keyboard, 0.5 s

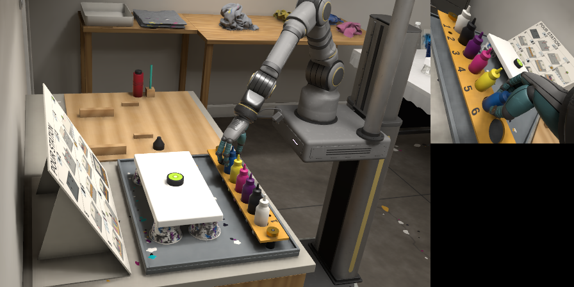R 107 660 1216, 0 100 -3, -70 -2 -71, 26, tips 13 18 105, 18 58 106, 3 56 106. Base. Camera 741, 5 45 89, 100 -10 0

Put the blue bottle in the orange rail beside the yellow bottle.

> z15 thumb 0 -11 1 index 0 12 1 middle 0 10 1
